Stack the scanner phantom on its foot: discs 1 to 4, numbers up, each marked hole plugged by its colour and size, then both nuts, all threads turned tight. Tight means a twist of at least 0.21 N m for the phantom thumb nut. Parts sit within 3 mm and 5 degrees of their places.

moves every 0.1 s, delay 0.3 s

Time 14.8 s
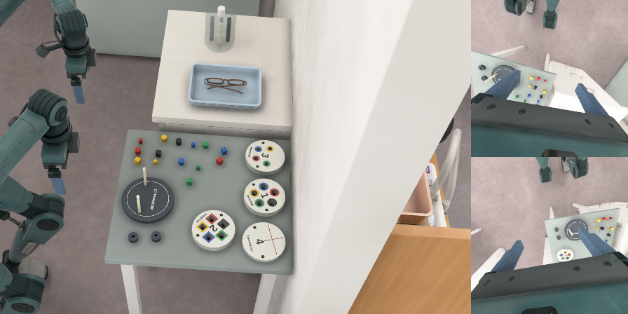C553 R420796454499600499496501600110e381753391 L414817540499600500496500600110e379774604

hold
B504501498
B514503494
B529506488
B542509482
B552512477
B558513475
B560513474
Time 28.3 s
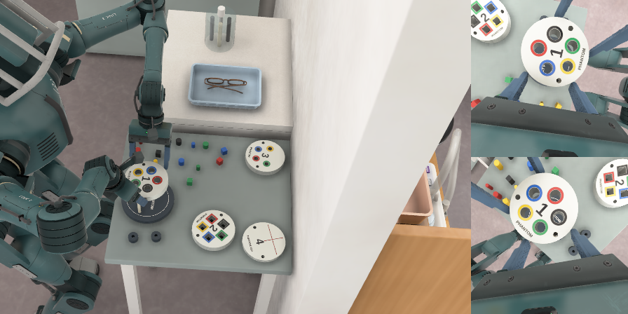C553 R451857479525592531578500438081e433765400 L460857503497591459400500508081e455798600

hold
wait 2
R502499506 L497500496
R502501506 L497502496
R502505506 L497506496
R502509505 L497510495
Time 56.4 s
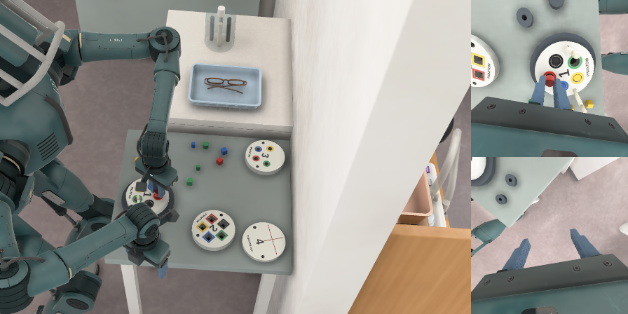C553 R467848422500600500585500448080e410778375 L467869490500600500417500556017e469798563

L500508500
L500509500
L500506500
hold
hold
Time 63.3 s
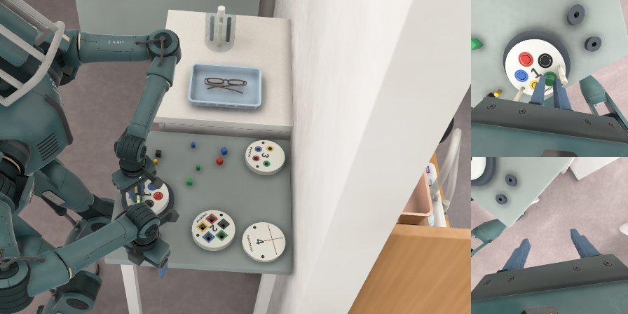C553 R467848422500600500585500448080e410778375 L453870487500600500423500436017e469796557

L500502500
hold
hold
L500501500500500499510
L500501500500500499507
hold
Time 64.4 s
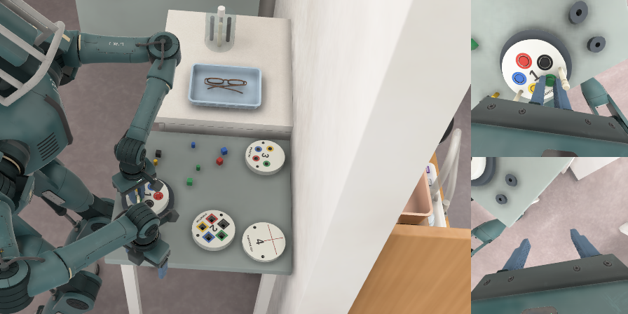C553 R467848422500600500585500448080e410778375 L453873487500600500423500436019e469797557

L499496499499502501500
L498487499498505501500
R501501501 L500471499496510501500
R503503504501501499500 L500454498495515502500
R507506510502503497500 L511451498492521502500
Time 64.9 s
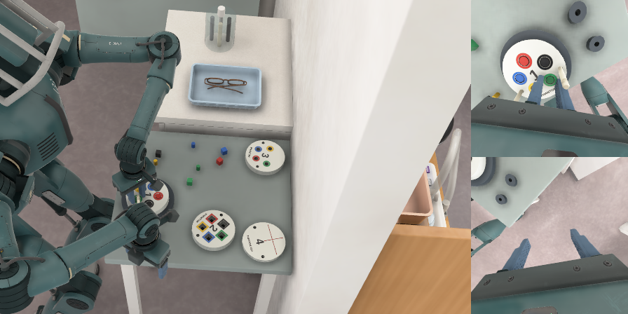C553 R467848422500600500585500448080e410778375 L453872487500600499422499437024e469797557

R512510516503504496500 L528462497489527502500
R518515521505505495500 L544481497489529501540
R521518525507506494500 L553504497490526500540
R522519527507506493500 L556519496490522499540
R523519528507506493500 L557524497490520498540
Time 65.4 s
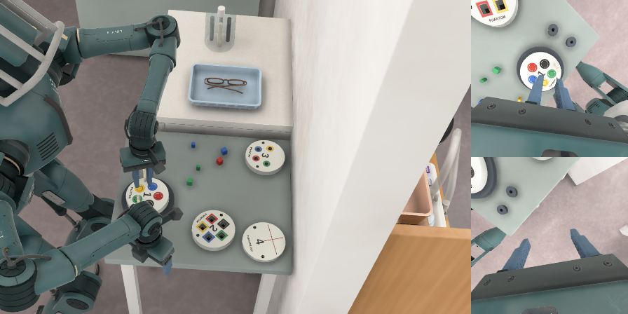C553 R471852427504600504583498444080e413779376 L460851485494599486405490470024e468791566

R523519528508506493500 L556523497491520497537
R522519528509506494500e519506513 L555523496491520497500
R522518527508506494500e518508512 L554523496490519497500
R522517526508506494500e517510512 L552522497490518496500
R520516524508506494500 L545520497492516496500
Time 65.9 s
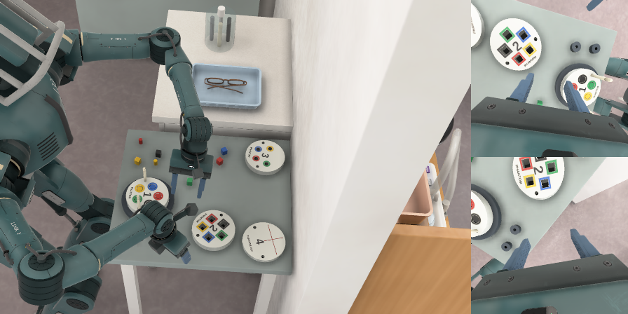C553 R483862442517597516576497435080e423783381 L490861483487595472401490512065e468803568

R518515522507505495500 L531517497494512496500
R514512519506504496500 L518512498496508497500
R510508513504503497500 L508506498
R506505506
L500500499
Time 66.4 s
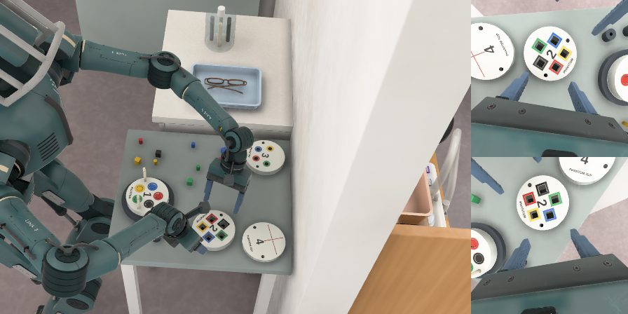C553 R494871455529592526568499427080e433788388 L512872482483591462408499539079e468813555

R500500501
hold
R500500500
hold
R500500500501500500500
R500500500
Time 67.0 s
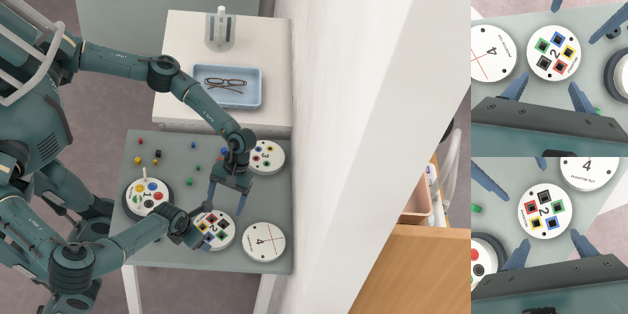C553 R496873457531591528567500426080e435790390 L514872481483591462409500541079e468814552

hold
hold
R500504500 L499504499
R500509501 L499509498
R500515501 L499515498
R500517500 L500518499
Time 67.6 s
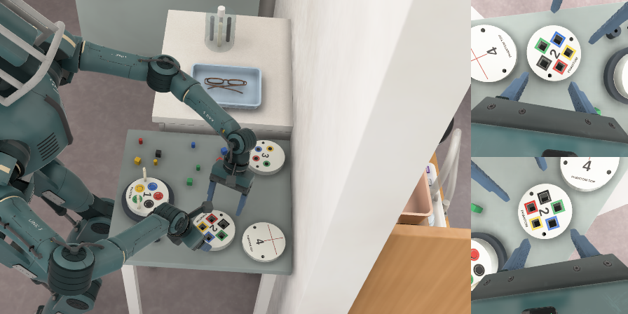C553 R496873457531591528567500426080e435790390 L514872481483591462409500541079e468814552

R500515500 L500516500
R500511500 L500511500
R501507502 L499506499
R502502503 L498502498
R503499504 L497500496
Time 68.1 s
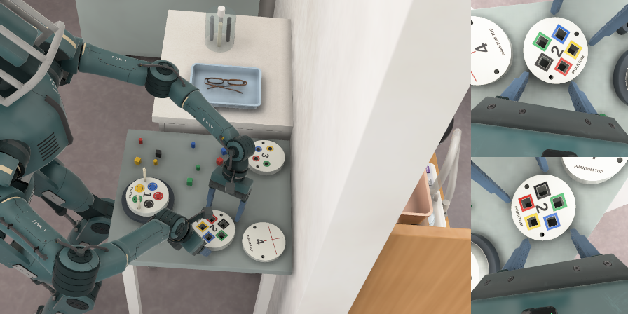C553 R496880458531591528567500426080e437794391 L513880481483591462409500541079e467818550

R504499505 L497500495
R504500505 L496500494
R504499506500500499497 L495499493499501500500
R503493506500500499509 L494494493
R502486506501499499500 L493486494498501501500
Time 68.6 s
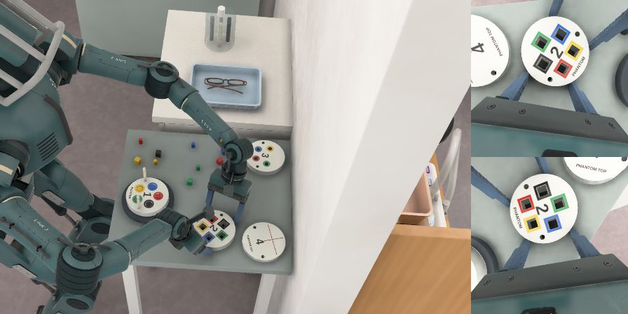C553 R497881459531591528567500425081e438795393 L513881480484591462408500540080e467818550

R498477508502497498490e496487497 L488478496498499501500
R494473509502495498500e495485497 L482475498498497501500
R491474511502493498503 L478476500498495501500
R488478512502491498500 L474481500498495502500
R486481513502490498500 L471483502498494502500
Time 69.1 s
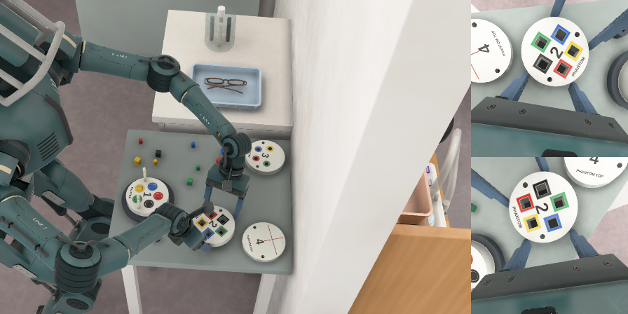C553 R496876459530592527568500426074e437792392 L511875481486591462407501537080e468816554

R483483511501489499500 L470484506498493501500
R480483509500490500500 L472483511499492501500e495487531
R479482509500490500500 L472482512499491501500
R477481509500489500500 L470481512500489500500
R476481510500488500500 L468482514500489500500
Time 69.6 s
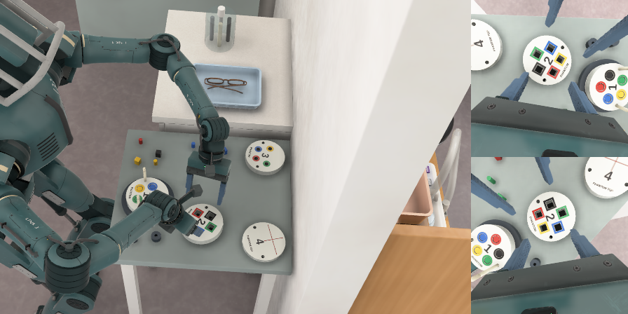C553 R488865464527591532578499438080e434787390 L498865484490591459403501524079e467811570

R475483511500488500500 L466483514500489501500
R473485512500487501500 L464485514500488501500
R471490513500487501500e497494499 L461490515500487500500
R470495514500487500500e499495501 L460495516500487500500
R469500515500487500500e501497502 L459499515500487501500
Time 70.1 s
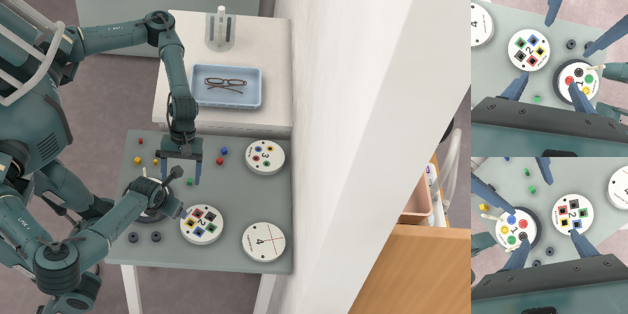C553 R475855470520591537590499455080e430783387 L481855492499591458400500504079e463804586

R470503515500488500500e503499503 L460503514500488501500
R477503511500491500500e504501504 L469503511500491501500
R485502507500494501500e503501502 L480502507500494501500
R493501503500497501500e501500500 L491501504
Re501500502 L497501501500499500500
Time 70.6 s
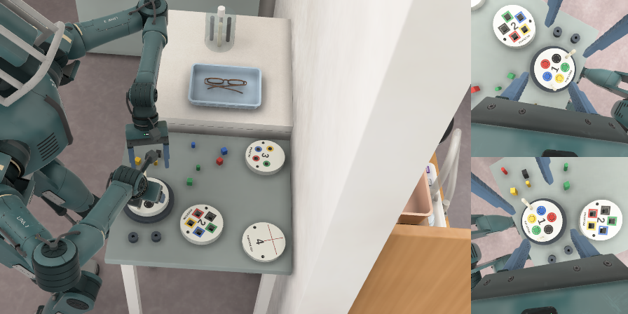C553 R460854478510591541597499477080e430781388 L460854500509591458402501481079e457801597

L500500500
R500500500
hold
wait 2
R506496497500504500500 L505496498501503500500
R514494493500509500500 L513494496501507500500
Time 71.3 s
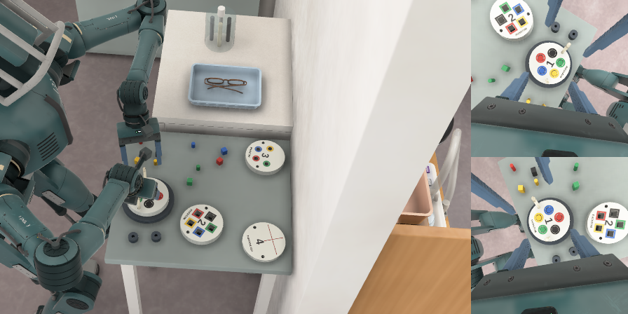C553 R457854479508591541598500481080e431781388 L456854502510590459403500477079e456801599

R530501484499514500500 L529501491501511500500
R544511475499518500500 L543511487501514500500
R551518471500520501500e501508498 L551517484501516501500
R551520471500520500500 L552518483501516500500
R542525477500520499500 L552518484500516499500
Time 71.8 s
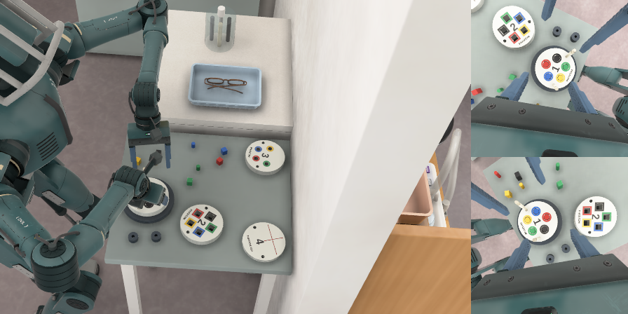C553 R466854474514591538594500466080e430780387 L465854499505591459401501489079e458800597

R531531483501519499500 L552519484499516500500
R518530490501515499500 L552519485499516500500
R508524495500510499500 L548519486499515499500
R502512500500505499500 L531519490499512499500
L514519496499508499500
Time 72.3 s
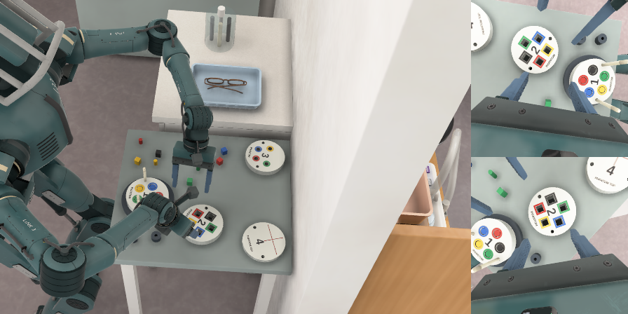C553 R487868461527591532576500435080e432787388 L493864489491591460402499519079e465807581

L504511499500504499500
L501504500
hold
hold
hold
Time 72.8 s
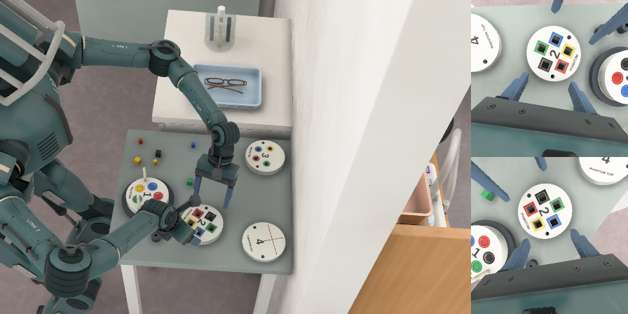C553 R488872461530591530572500430080e434789389 L504872486485591460406500534079e467814567

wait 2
R500505500 L500504500
R500510501 L499509499
R500515501e505504505 L499515499
R501517501 L500517499
R501515501 L500516500
R500512500 L500511500
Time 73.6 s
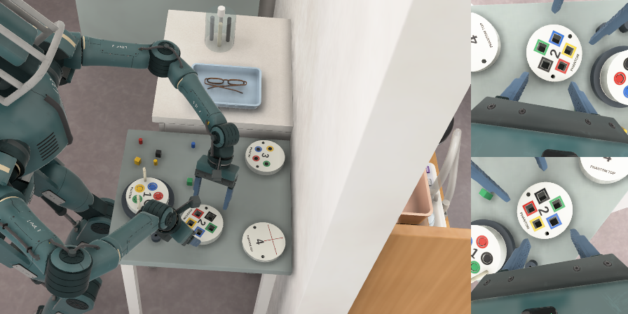C553 R488874461530591530572500430080e434790389 L504874486486591460406500534079e467815567

R500507501 L499507499
R502502502 L498502498
R503500504 L497500496
R503500506 L497500495
R503500506 L497500494
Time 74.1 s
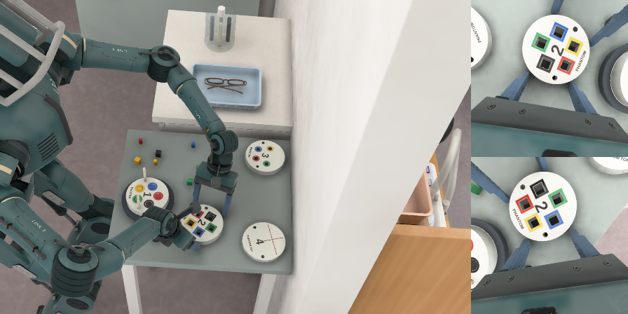C553 R489881461529591530572500430080e436793391 L504881485486591460406500534079e467818565

R503500506 L496500493
hold
hold
hold
hold
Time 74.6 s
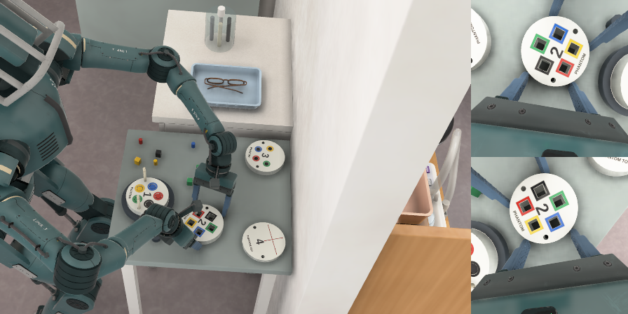C553 R489881462529591529571499430081e437793392 L503881485487591461406501533080e467818565

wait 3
R503493505 L495494493
R501486506502498499500 L493486494498501501500
R496475508502496499500 L487475497498499501500
R491468510502494499500 L480469500498497501500e500483518
R486468513502492498500 L474470502498495501500e498482523
R482471514502491498500 L470474504498494501500
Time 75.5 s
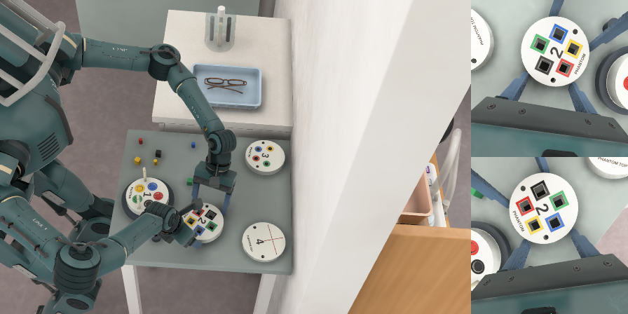C553 R489878463528591529572500430081e437792392 L503878485487591462405500532080e467817566

R479473515502490499500 L466475505498493501500
R478473516502489499500e493486497 L465475507498492501500
R476473517502488499500 L462474507497491501500
R474474518502487499500 L460476508497491501500
R471479520502487499500 L458480509498491501500
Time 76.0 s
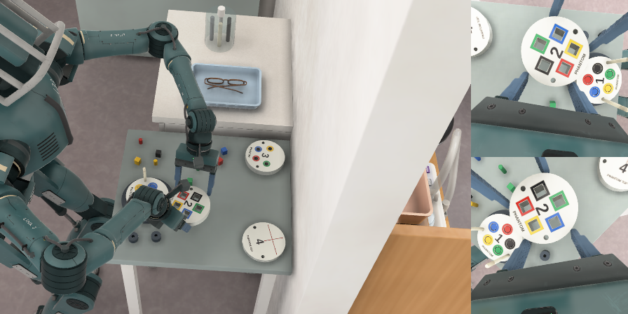C553 R479864466524592532580500440081e432785389 L490863490493592460402501519080e465808579

R469485521503487499500 L457486509498491501500
R468493521503487500500 L456494509497491501500
R469498521503488499500e503496505 L458499509497492501500
R475500518503491499500 L467501506498495501500
R483500514503493500500 L477500501498497501500
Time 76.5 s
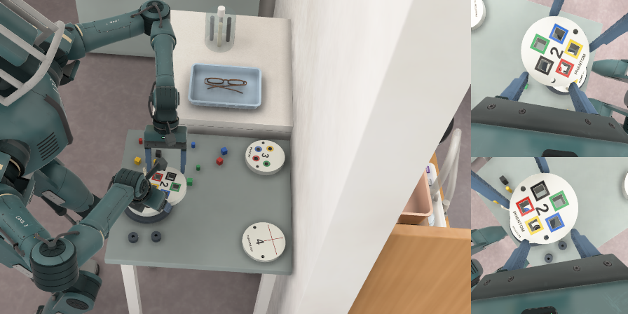C553 R465854473517592536590499457081e429779387 L470854499501591460400501499080e459801593

R492499510 L488499497
L495499495497501500500
hold
R500498507502498499500
hold
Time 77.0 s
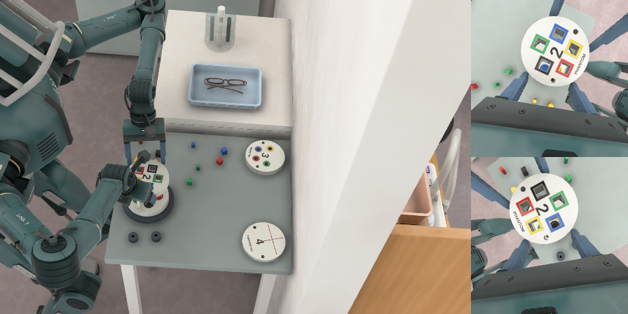C553 R455855478513592538594500466081e430778389 L458854503505592460401500489080e456800600

hold
R500499507503498499500
hold
hold
hold
R499500506503497499500 L497500494498501500500
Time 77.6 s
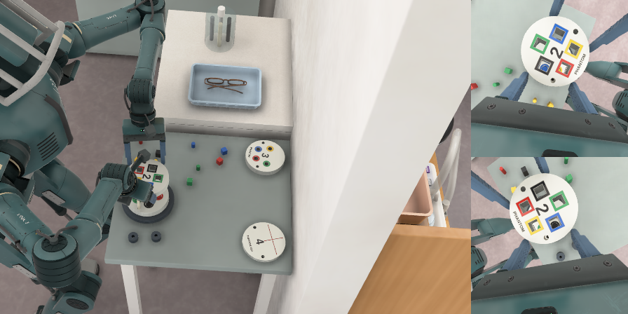C553 R455855478514592537594500467081e430778389 L459854504505592460401501488080e455801600

R499501505503496499500 L496501494498500500500e502499497
R499501505503496499500 L497501494e501499499
hold
R500501506 L499500495
R500501506 L499501495
R500502505 L499503495
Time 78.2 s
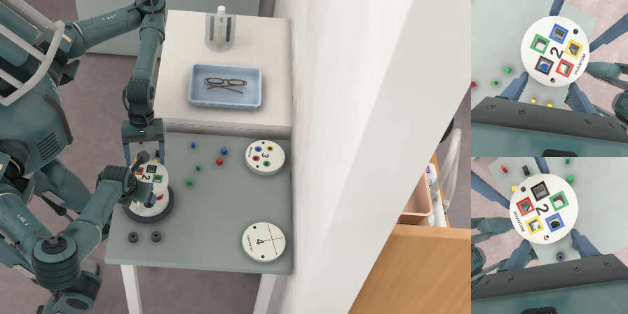C553 R455856478513591539595500469081e430779388 L458855504506592460401501487081e456800600

R500502505 L499503494
R499502505 L499502495
R499501506 L498501495
hold
R500500505
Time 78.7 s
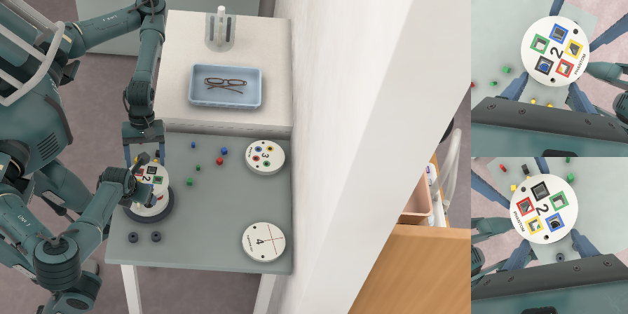C553 R455857478513591539595500469081e430780388 L458857504506592460401500486081e456801600

hold
hold
hold
R499500505502498499500 L498500494498502499500
R499502505 L498501494
R499505505503498499500 L498505495499502500500
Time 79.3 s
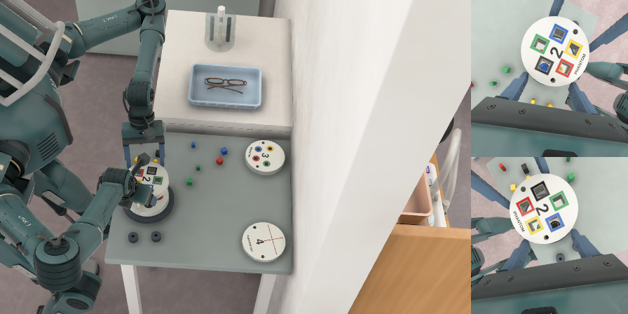C553 R455858478513591539595500469081e430780388 L458857504506592460401501486081e456801600

R500510506 L499510495
R500517505 L499517495498502500500
R500522505 L499522495
R499522505 L498523495
R500520505e508510506 L498520495
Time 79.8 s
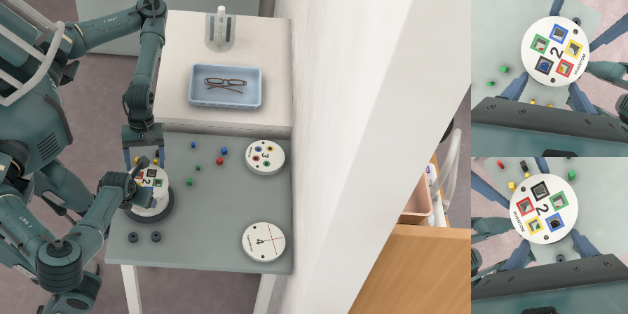C553 R455862478513591540595499469081e431782388 L458861504507592461401501486081e456802599

R500514505e506507505 L499514495
R500508505 L499508495
L498503495
hold
hold
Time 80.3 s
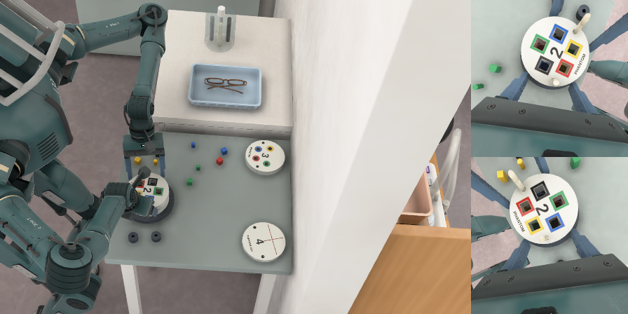C553 R455872478513591540595500469081e434788390 L458871504507592461401501486081e456809599

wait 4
R499500503501498499507 L499500497498502500507
R499500500 L499499499
R499497497 L500497503
R499493494 L500493506
R500489492499501501500 L500486505502501499500
R502485487496502503497 L501479502504502500500e504483497
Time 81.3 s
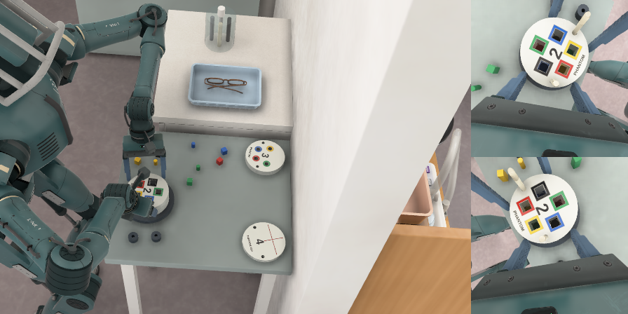C553 R455872478514590541595499470080e434789389 L458871503506591460401501487088e455809599

R508482471492504504500 L506466502508503500500
R512481455490506505500 L514458503512505500500
R513481446489507506500 L531471503514506501500
R513480444488507506500e473489484 L547493503514506501460
R514480444488507506500e476493486 L554513504513505501460e514496470
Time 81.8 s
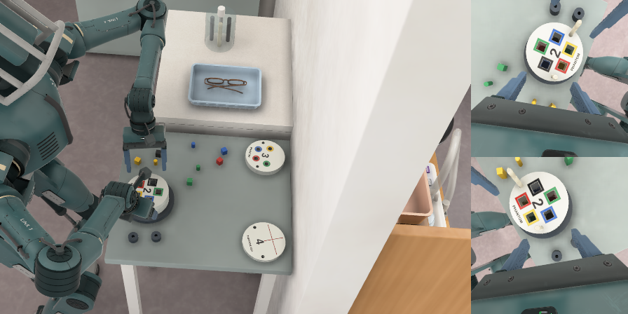C553 R456866470512593535595500467080e429783385 L459862506505593465401502490088e456802599

R514480444488507505500e479501487 L551524504512505501460
R514480444488507504500 L539532503511505501460
R513481447488507504500 L525536503510504500461
R510485460490505503500 L512533503507503500500
R506491474493504502500 L505525502505502500500
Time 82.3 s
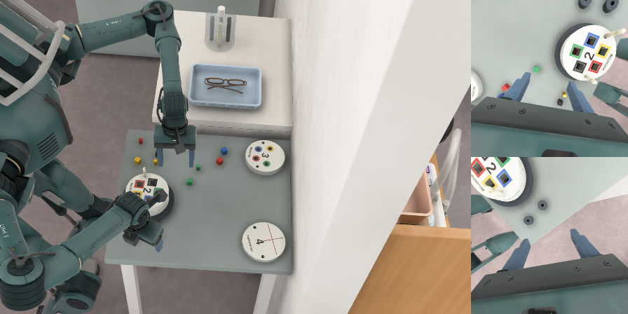C553 R463855441505599515589502455080e414780377 L481859507501599488400501501069e463796585

R504496486496502501500 L501517501
L501509500
L500504500
L500502500
hold
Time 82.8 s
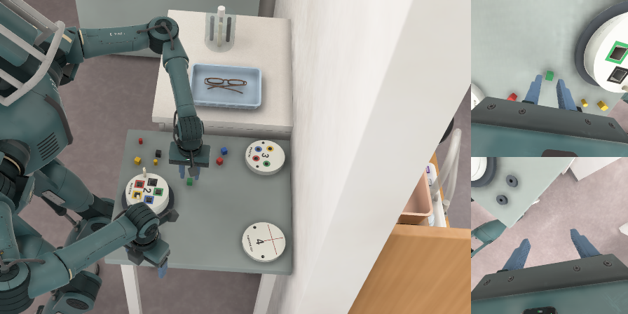C553 R467848422500600500585500448080e410779375 L488874508500600500400500507030e466802577

R500500500
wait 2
L500504500
L500509501
L500511501500501500500
L500510500500501500481
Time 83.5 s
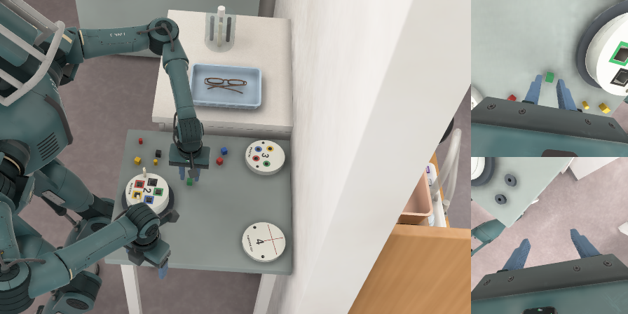C553 R467848422500600500585500448080e410779375 L488875508500600500400500507030e466803577

L500506500
L500502500
hold
L500498500
L499488500
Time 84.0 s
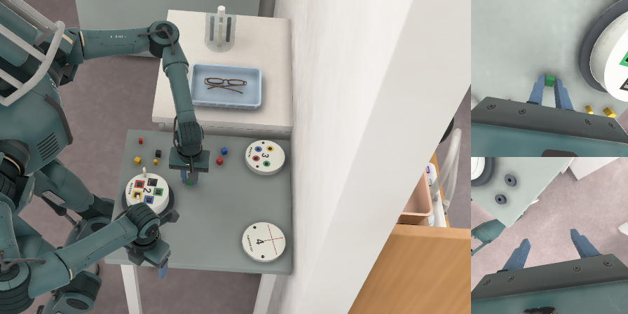C553 R467848422500600500585500448080e410779375 L488880508500600500400500507016e466805576

L498475498500500500495
L489461490
L477456480
L464469468500501500500
L456487461e506489471
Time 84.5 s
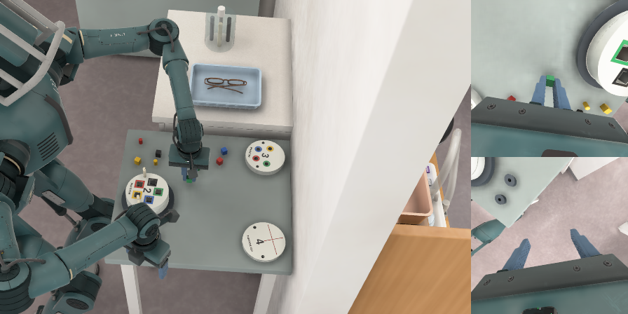C553 R467848422500600500585500448080e410779375 L488875508500600500400500507015e466802577

R500500500 L462499467
L475503478
L488505489
L497506497
L500505500
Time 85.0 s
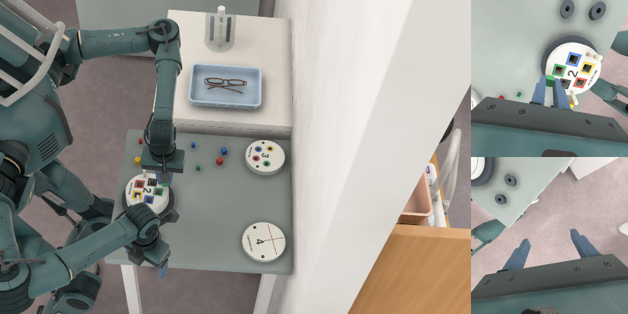C553 R467848422500600500585500448080e410780375 L470862493500600500400500508015e468795566

hold
hold
hold
hold
L500502501
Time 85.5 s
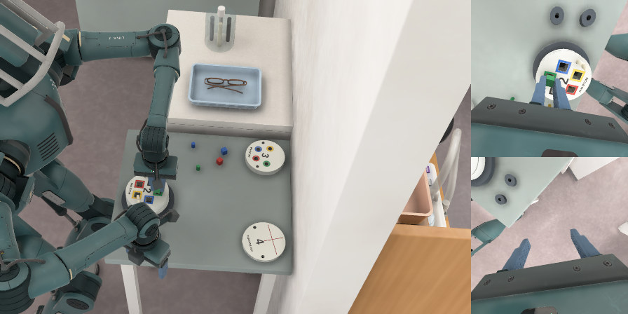C553 R467848422500600500585500448080e410780375 L467864490500600500400500508015e469796564

L500505502
L500506501500501500500
L500506500
L500507500
L500508500
L500505500
hold
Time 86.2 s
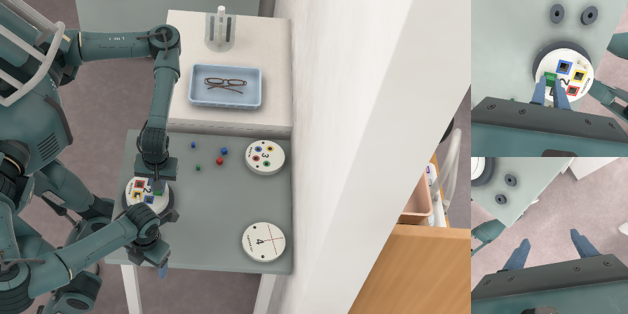C553 R467848422500600500585500448080e410780375 L467866490500600500400500509015e469797564

hold
L500500500500500500510
L500500500500500500507
hold
hold
